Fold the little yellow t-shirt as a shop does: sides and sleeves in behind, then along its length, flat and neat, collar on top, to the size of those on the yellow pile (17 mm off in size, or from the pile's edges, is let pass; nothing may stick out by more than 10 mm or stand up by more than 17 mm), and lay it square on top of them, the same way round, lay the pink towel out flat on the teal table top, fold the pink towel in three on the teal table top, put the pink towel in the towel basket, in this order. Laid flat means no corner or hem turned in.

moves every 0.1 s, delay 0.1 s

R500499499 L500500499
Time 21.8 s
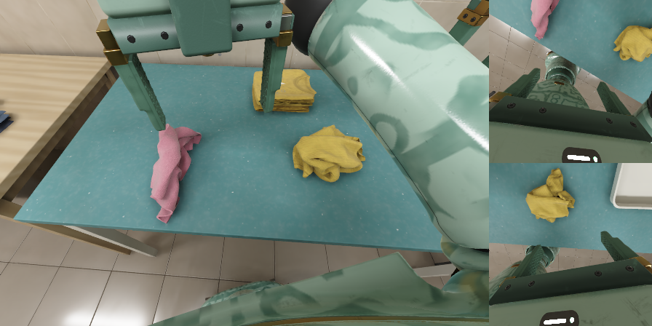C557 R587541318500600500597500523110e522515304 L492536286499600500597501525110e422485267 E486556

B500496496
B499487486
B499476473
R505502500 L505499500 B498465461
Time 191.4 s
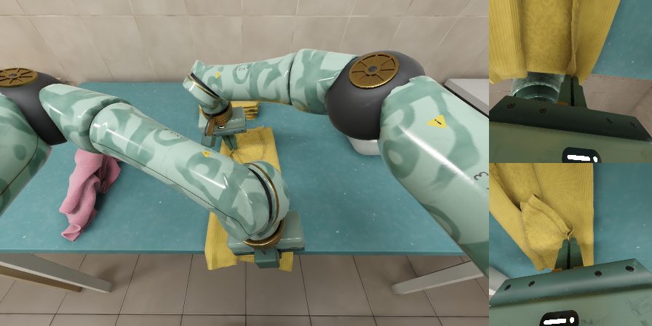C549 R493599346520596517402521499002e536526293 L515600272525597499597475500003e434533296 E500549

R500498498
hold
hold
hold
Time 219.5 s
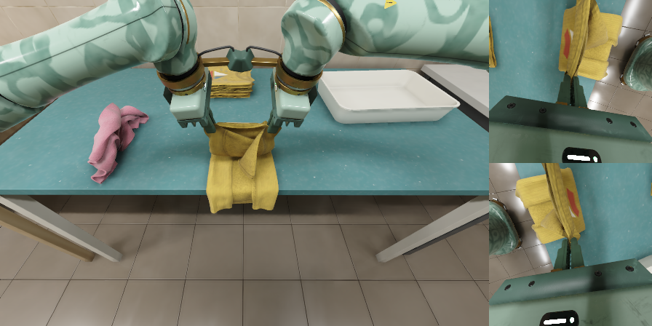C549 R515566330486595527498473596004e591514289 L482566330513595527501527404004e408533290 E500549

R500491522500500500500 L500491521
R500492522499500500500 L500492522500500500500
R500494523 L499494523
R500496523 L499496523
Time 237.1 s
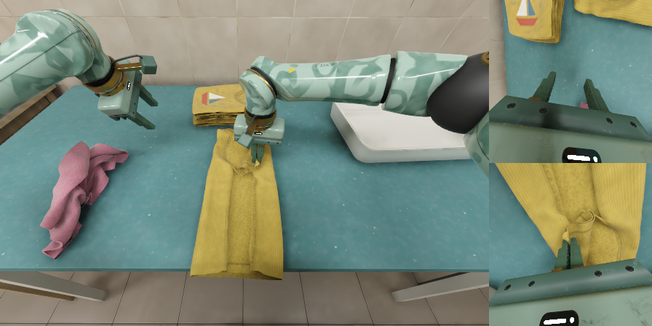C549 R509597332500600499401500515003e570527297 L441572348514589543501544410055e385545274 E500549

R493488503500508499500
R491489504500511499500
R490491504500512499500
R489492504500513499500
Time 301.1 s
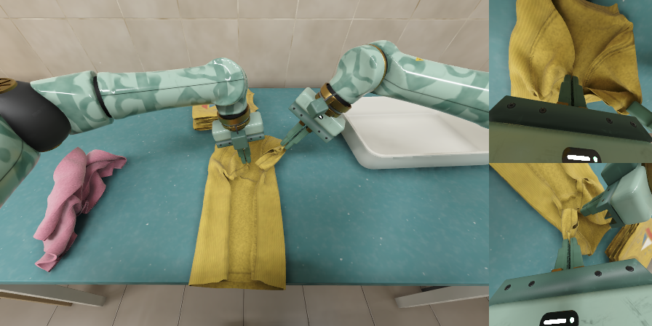C549 R525582331450586504425454548003e608535282 L501595331517598500598483510002e428536296 E500549

L505498506500498496500
L506499507500497494500
L507499508500496493500
L507499508500496493500
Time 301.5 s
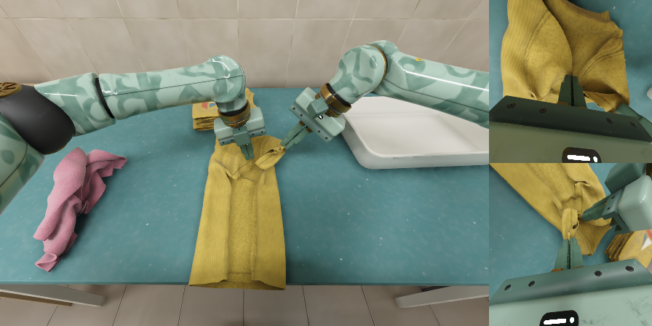C549 R525582331450586504425454548003e608535282 L504595333524597501596476514002e428537296 E500549

L507499507500496494500
L508500506500496494500
L508502506500496494500
L507504506500496494500
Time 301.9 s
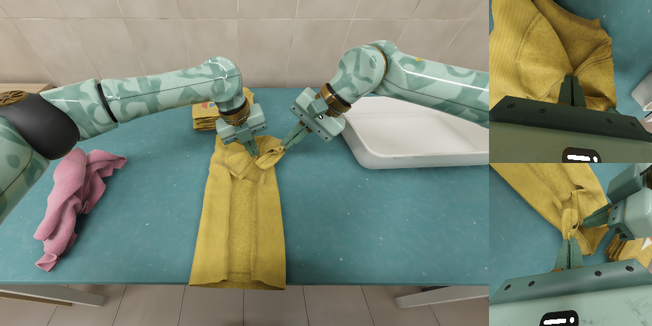C549 R525582331450586504425454548003e608535282 L507595337533594502592467520002e428540296 E500549

L506505505500496494500
L505504504500497495500
L504503503501498497500
L503502501501499498500
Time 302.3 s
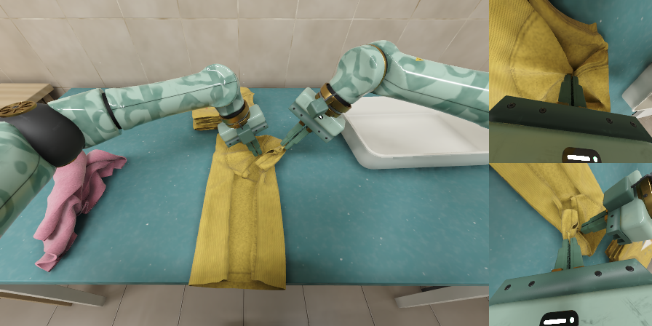C549 R525582331450586504425454548003e608535282 L510597339540592504589461524002e428543296 E500549

hold
hold
hold
L500500499
L500502499
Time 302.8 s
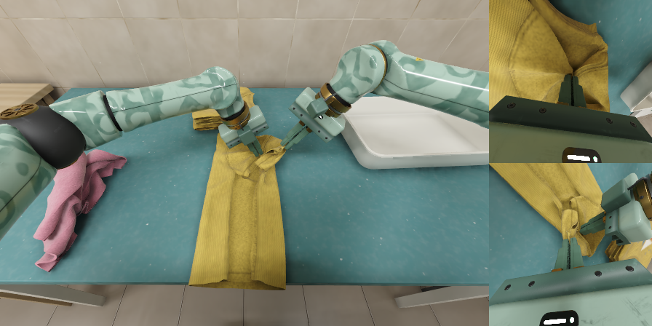C549 R525582331450586504425454548003e608535282 L510598339541591505588459525002e428544296 E500549

L499503499
L499502500
L499501500
hold
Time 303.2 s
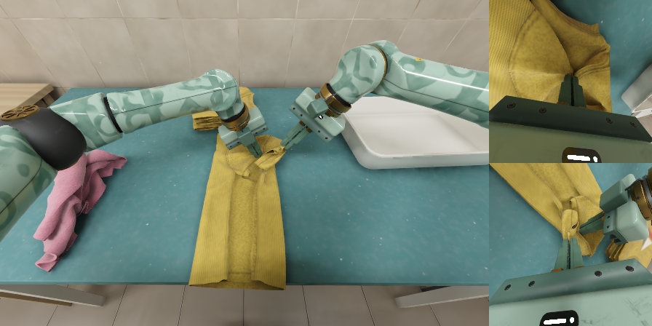C549 R525582331450586504425454548003e608535282 L510599339541591505588460524002e428545295 E500549

hold
L499499499500500500512
L498499499
L498498499500500500504
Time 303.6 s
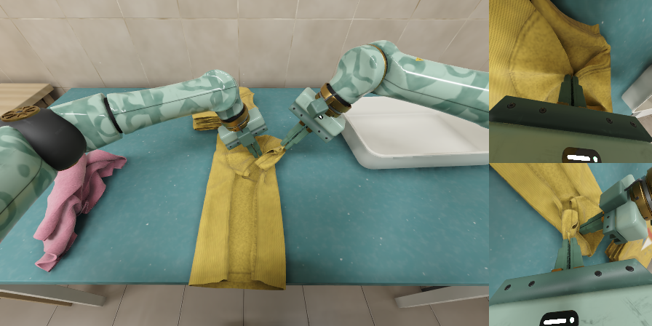C549 R525582331450586504425454548003e608535282 L510599339541591504588460524012e427545295 E500549

L498494498
L497490498
L495486499
L494483499500500500503
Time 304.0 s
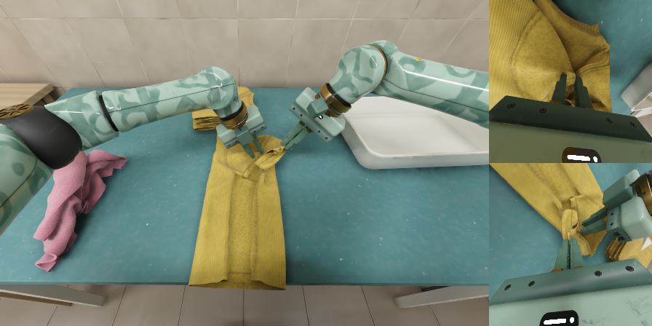C549 R525582331450586504425454548003e608535282 L509597339541591504588459525016e426544295 E500549

L493481498
L493481498
L492484499
L490487498500501501504
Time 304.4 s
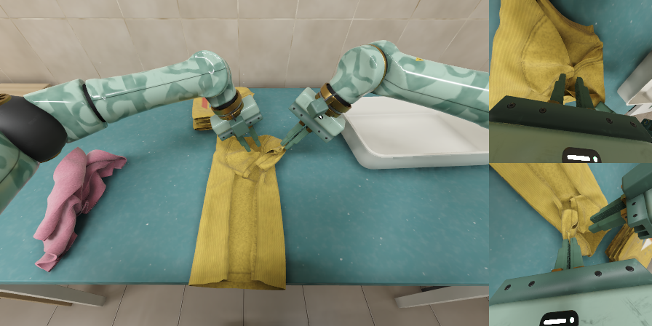C549 R525582331450586504425454548003e608535282 L506590338541591505588459525019e423540295 E500549

L487488498501504501500
L483488498502506501500
L479489498503508502500
L477489497504510502503
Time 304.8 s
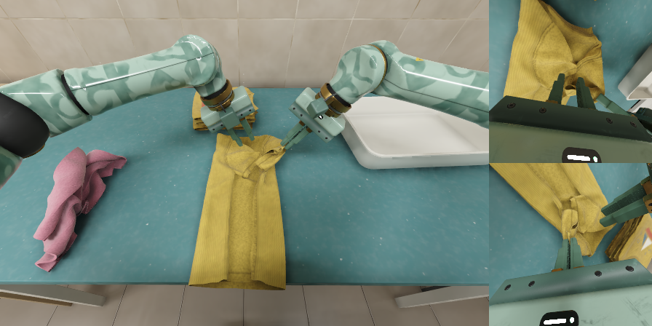C549 R525582331450586504425454548003e608535282 L500585338540592504590460520023e419537294 E500549

L474489497504512503500
L472489498505513503500
L469489498506515504500
L468490497506516504504
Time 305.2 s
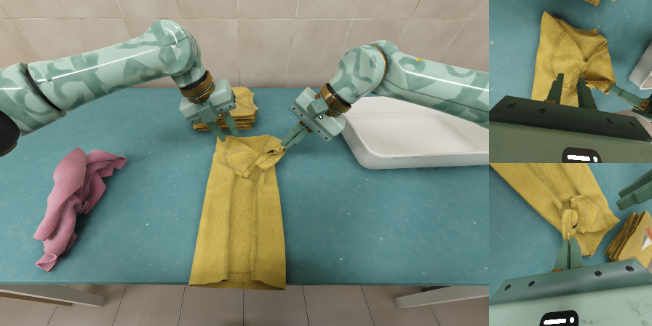C549 R525582331450586504425454548003e608535282 L489580337537593504593463501026e411535291 E500549

R498499499500501499500 L467490497506517504500
R497499500 L467490497506517504500
R493498500500502498500 L468490497506517504500
R490497500499503496500 L468491497506517504503
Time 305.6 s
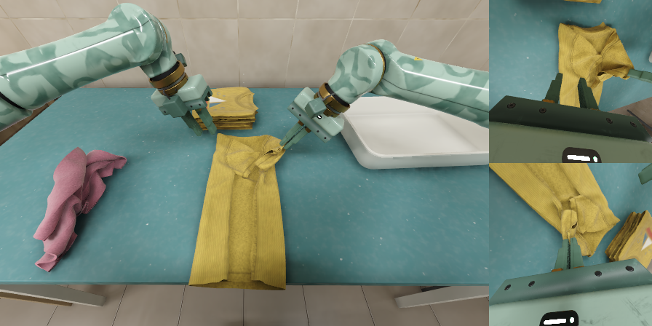C549 R525582331451587504425455548003e607535283 L475576336533594504592469475030e402534287 E500549

R486496500499503495500 L468492497506517504500
R484497501499504495500 L470493498506516504500
R483497501498505494500 L473494498505515504500
R482497502498505494500 L476494498505514504500
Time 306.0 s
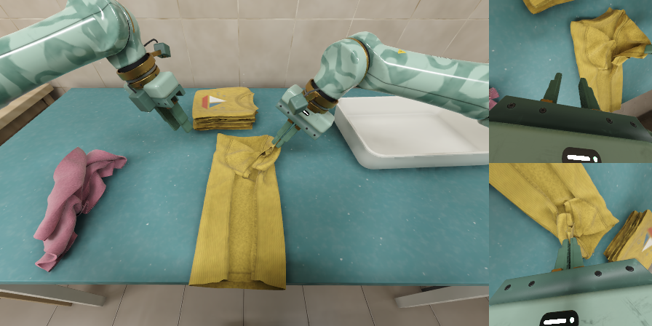C549 R519581332456590505425461553003e601532286 L462572335529596505584477450033e395534283 E500549

R481497502499505494500 L478494498505512503500
R483498501499505494500 L482496498504510502503
R485498501499504495500 L487497498503508502500
R486500502499504496500 L490497499502505502500
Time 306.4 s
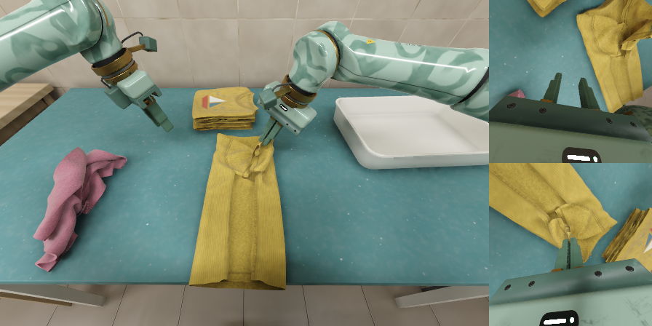C549 R511580333465594506426469559003e592528291 L452570335526596506573484434037e390534279 E500549

R486502503499505496500 L495498499501503501500
R486503503499506496500 L498499499
R485504503499506496500
R486504503500505496500
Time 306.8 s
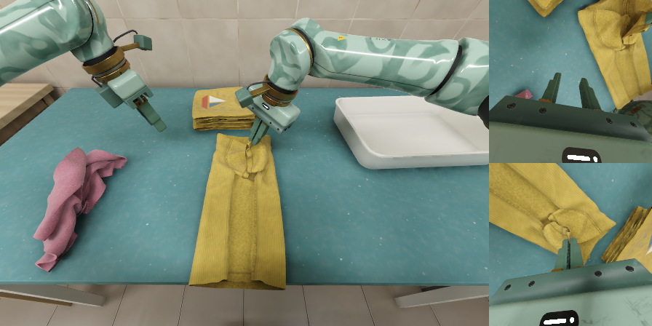C549 R505581334472596506429475565003e583526294 L449570334525597507570487430036e389534278 E500549

R487505503500504496500
R487506503499505497500
R488506504499505497500
R489506503500504497500
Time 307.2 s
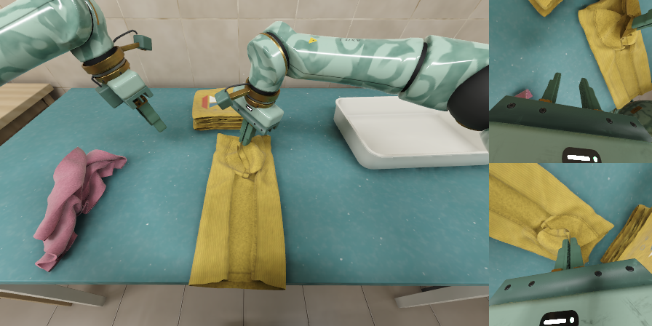C549 R499583336478597507432479571003e574526296 L449570334525597507570487430036e389534278 E500549

R490506503500503497500
R492506502499503497500
R495504501
R498501500500500499500
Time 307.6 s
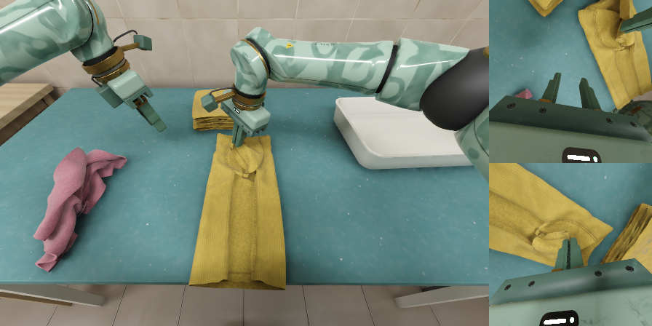C549 R495586337483598507435484574003e567526297 L449570334525597507570487430036e389534278 E500549

hold
hold
R496504501500501499500
R493508502499502498500
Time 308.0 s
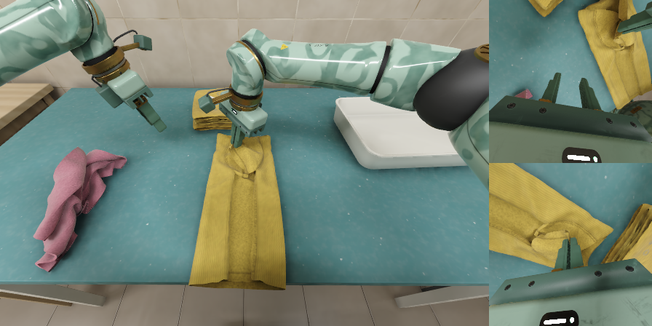C549 R495587337484598507435484574003e565527297 L449570334525597507570487430036e389534278 E500549

R491511502499503497500
R492510502499503496500
R493510502499502497500
R494510502499502498500
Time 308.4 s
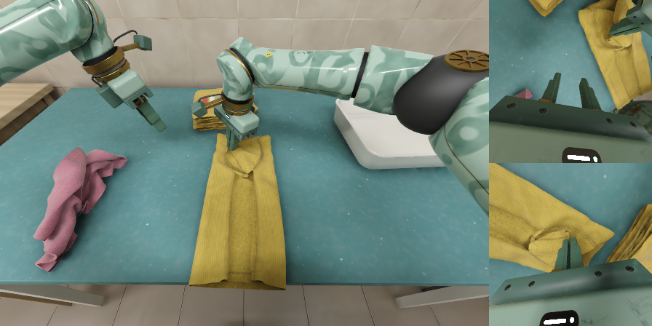C549 R491591338488599505437488577003e558528297 L449570334525597507570487430036e389534278 E500549

R495509502500502498500
R495507502500501498500
R496505501500501498500
R497504500
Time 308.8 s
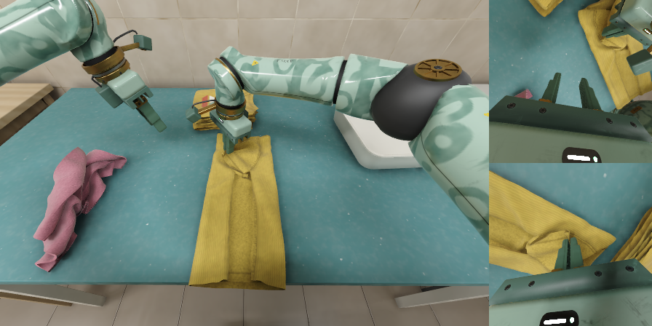C549 R489595340492600505439491579003e553531297 L449570334525597507570487430036e389534278 E500549

R499502500
hold
hold
hold
R501501498
